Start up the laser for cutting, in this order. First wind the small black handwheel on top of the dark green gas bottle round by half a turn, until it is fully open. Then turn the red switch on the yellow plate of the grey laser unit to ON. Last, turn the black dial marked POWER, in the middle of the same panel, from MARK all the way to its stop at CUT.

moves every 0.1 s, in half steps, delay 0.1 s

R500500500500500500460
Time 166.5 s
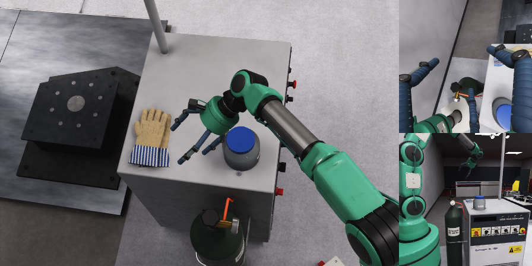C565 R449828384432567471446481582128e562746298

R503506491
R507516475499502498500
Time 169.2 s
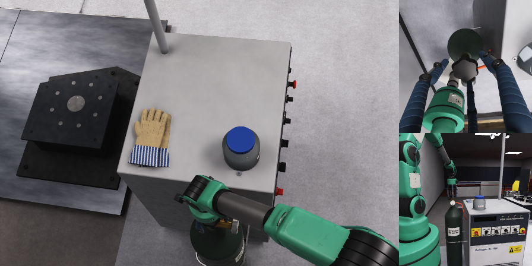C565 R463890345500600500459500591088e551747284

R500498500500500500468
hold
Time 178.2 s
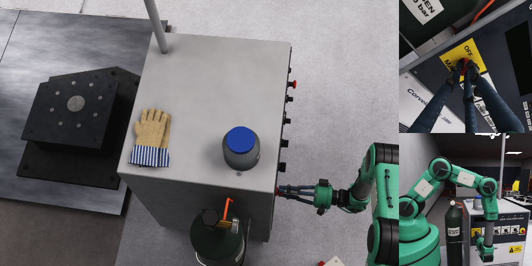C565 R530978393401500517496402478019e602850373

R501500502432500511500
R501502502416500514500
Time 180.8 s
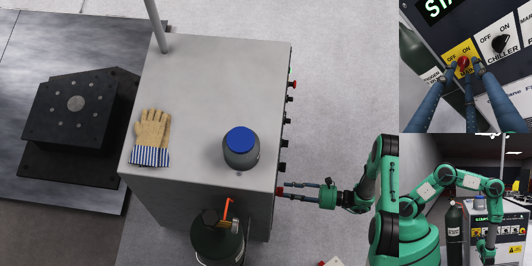C565 R536979393402500517517479596044e608852381

R552496567492500500500
R533496584488500502500
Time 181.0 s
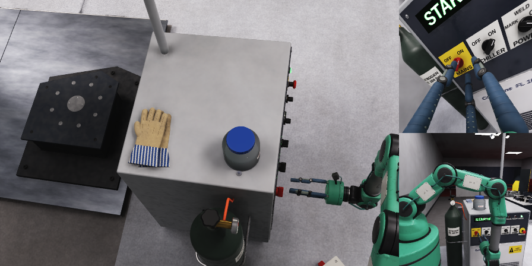C565 R544979399402500518517481597044e614851380

R521496594488500502500
R519496595488500502500
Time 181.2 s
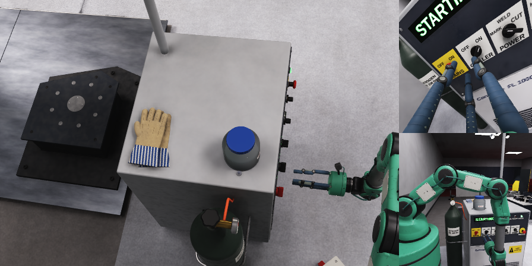C565 R546979409401500517517486597044e615852381

R518496597488502502500
R515498596488502502500
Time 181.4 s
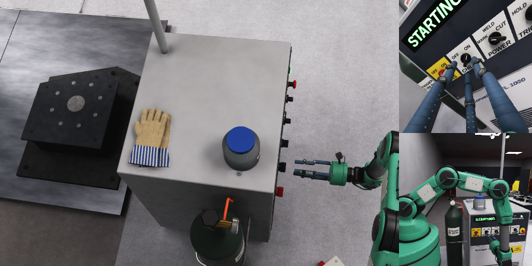C565 R548978419401500517516490598044e615852383

R513496594488502502500
R503496591488502502500
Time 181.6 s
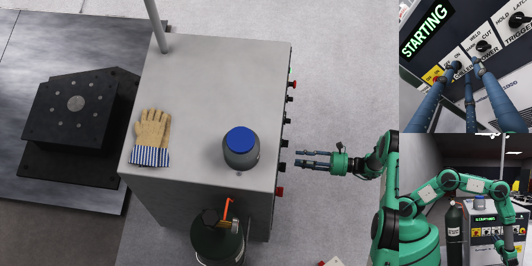C565 R550978430401500516516495599044e615854385

R486496576492502500500
R465498557
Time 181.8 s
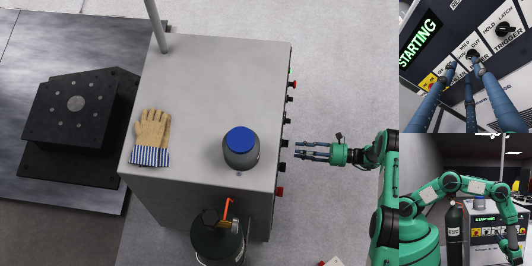C565 R550978440401500516516499599044e614856387

R456498535
R457500518
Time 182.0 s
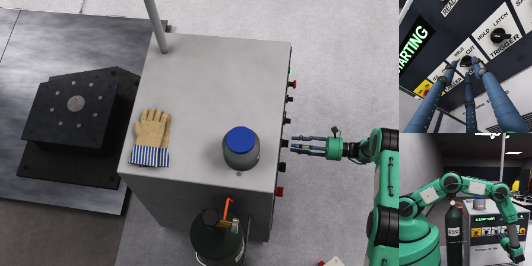C565 R546977445401500516516500599044e610858388

R466500506
R480500502
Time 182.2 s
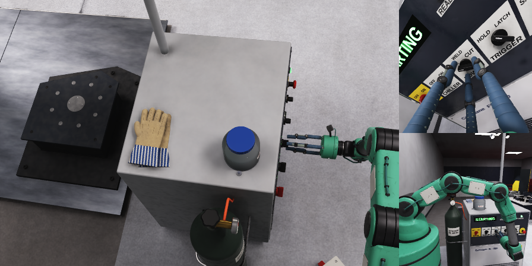C565 R541977447401500517517500599044e607858389

hold
hold
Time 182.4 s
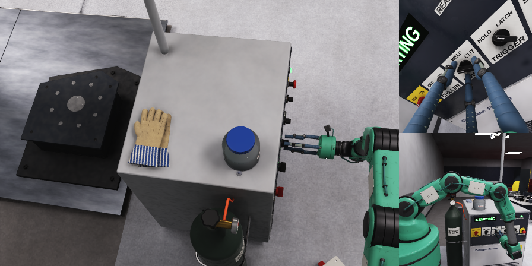C565 R540977447401500517517500599044e605858389

hold
R500500500500500500468
R498500501
hold
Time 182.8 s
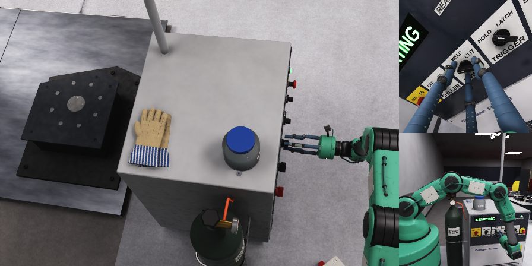C565 R540977447401500517517500599044e605858389

hold
hold
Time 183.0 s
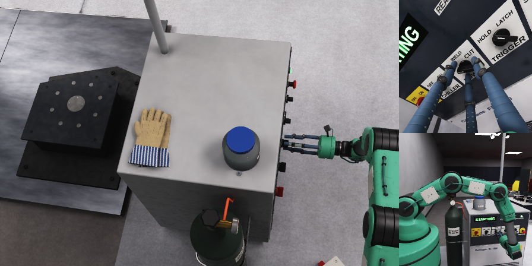C565 R540977447401500517517500599044e605858389

hold
hold
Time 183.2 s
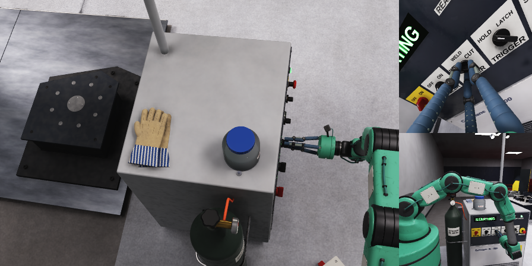C565 R540977447401500517517500599019e605858389

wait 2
R500498500500500500490
hold
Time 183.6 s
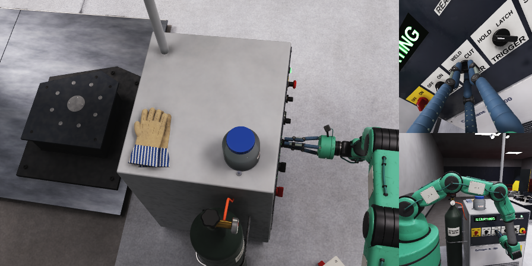C565 R540977447401500517517500599019e605858389

hold
hold
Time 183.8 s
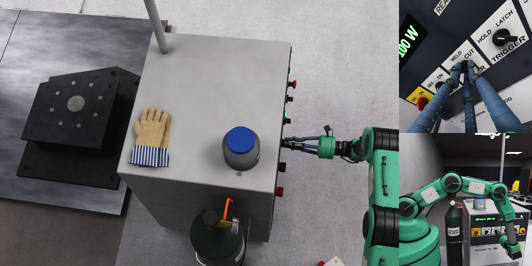C565 R540977447401500517517500599019e605858389

hold
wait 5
R500498500476500505500
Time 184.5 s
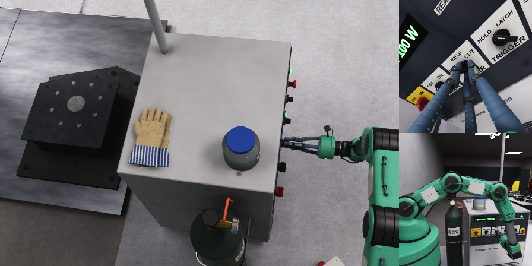C565 R540977447401500517517500599019e605858389

R501498502450500509500
R501498502426500513500
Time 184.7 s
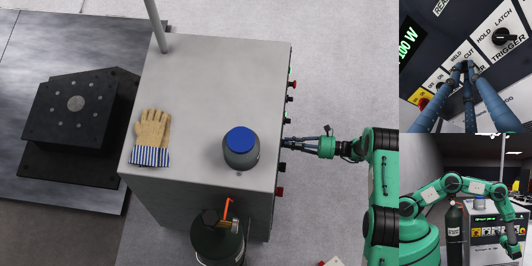C565 R540978447401500517517507598019e605858390

R501500502409500516500
R501500502403500518500
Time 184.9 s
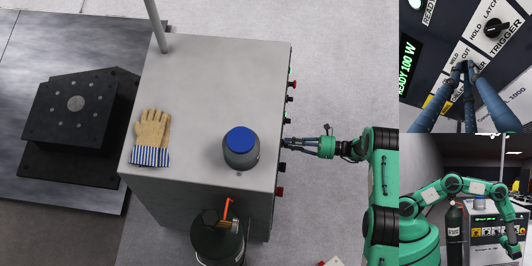C565 R540978447401500517516534593019e605858390

R501500502401500518500
R500500500400500516500
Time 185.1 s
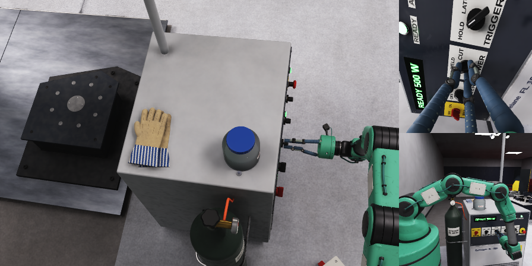C565 R540978447401500517513567573019e605858391

R500500500400500516500
R502500499400500516500
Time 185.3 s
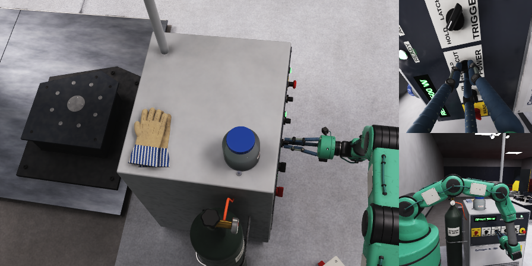C565 R540979447402500517507590543019e605858392

R501500497403500518500
R501500497415500516500
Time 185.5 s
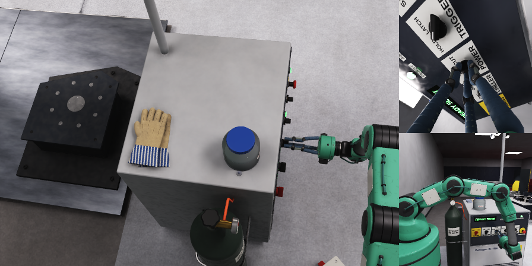C565 R540979447402500517501600506019e605858393

R502498499431500513500
R500498500452500509500
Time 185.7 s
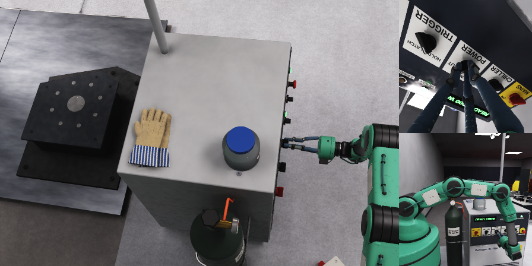C565 R540979447402500517495596472019e605858393

R500498500470500505500
R500498500484500503500
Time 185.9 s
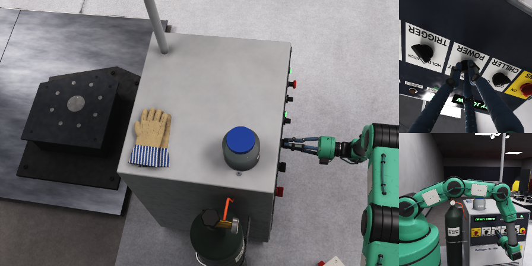C565 R540979447402500517492589454019e605858393

R500498500492500500525
hold
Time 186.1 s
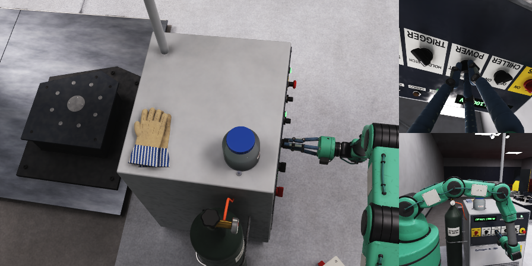C565 R540979447402500517491586450019e605858394

hold
hold
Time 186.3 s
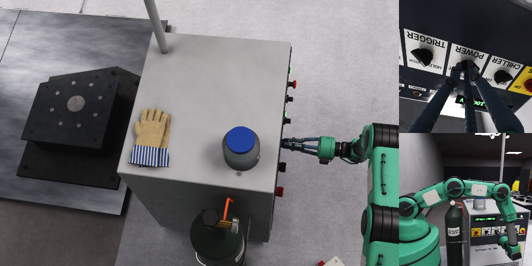C565 R540979447402500517491586449019e605858394

R500498500
hold
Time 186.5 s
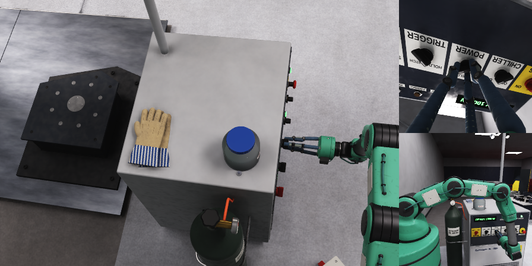C565 R540979447402500517491585448040e605858393

hold
hold
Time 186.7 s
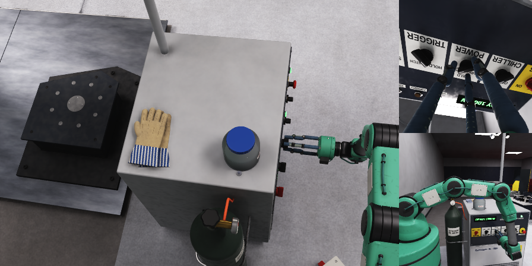C565 R540979447402500517491585448044e605858393

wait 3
R502500499
hold
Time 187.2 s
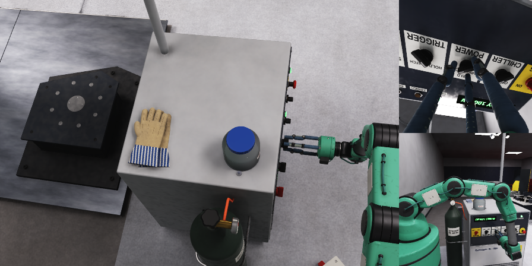C565 R540979447402500517491584447044e605858393

R500500500
hold
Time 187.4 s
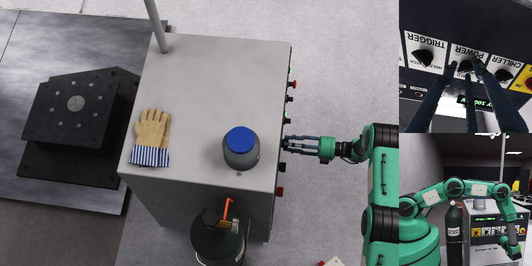C565 R540979447402500517491584447044e606858393

R502500499
R518500497
R539500492500500500540
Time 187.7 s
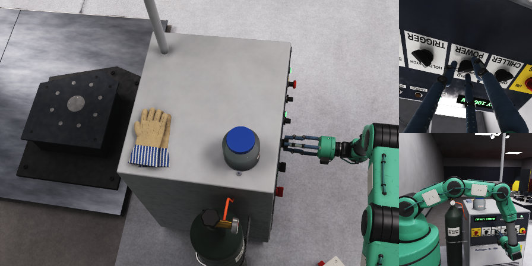C565 R540979447402500517491584447044e606858393

R569498487500500500540
R591498484500500500540
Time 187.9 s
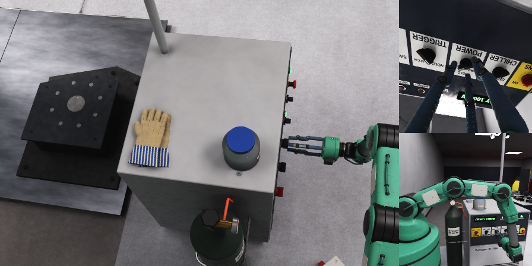C565 R546979446402500517491584447044e609858393

R599498482500500500540
R593500483500500500540
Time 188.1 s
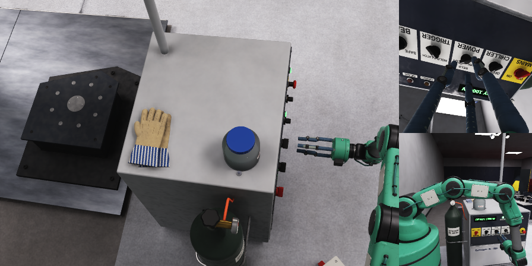C565 R557979444402500518491584447050e616858391

R569500487501498502530
R544500493
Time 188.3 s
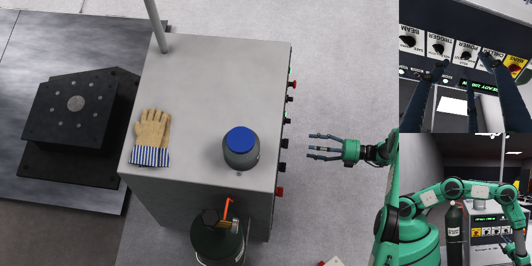C565 R567979442402500518490584447085e624858389

R518500497
hold
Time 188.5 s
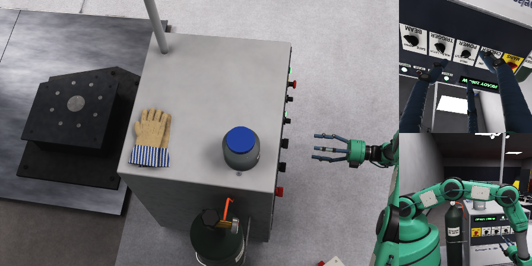C565 R570979441402500517490584447090e628859388

hold
hold
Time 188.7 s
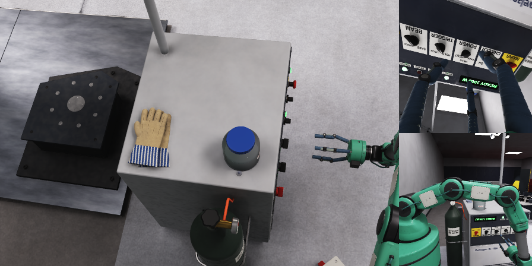C565 R570979441401500517490584447090e628859388

hold
hold
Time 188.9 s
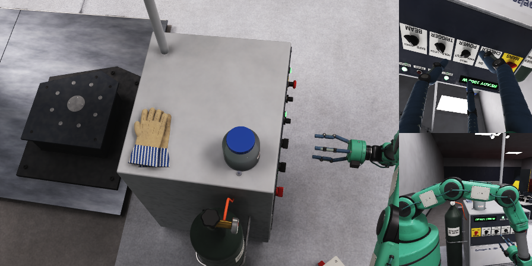C565 R570979441401500517490584447090e628859388

hold
hold
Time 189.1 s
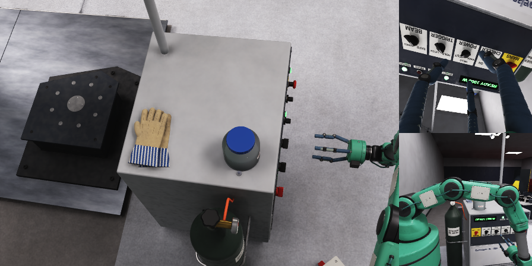C565 R570979441401500517490584447090e628859388

hold
hold
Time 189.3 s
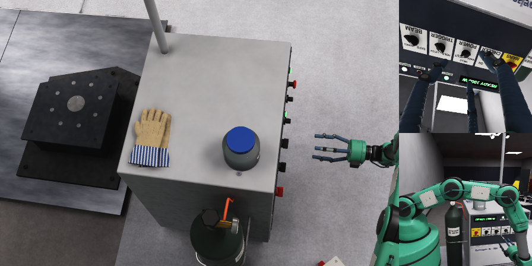C565 R570979441401500517490584447090e628860388

hold
hold
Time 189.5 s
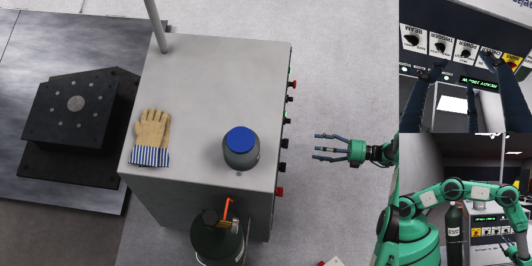C565 R570979441401500517490584447090e628860388

done
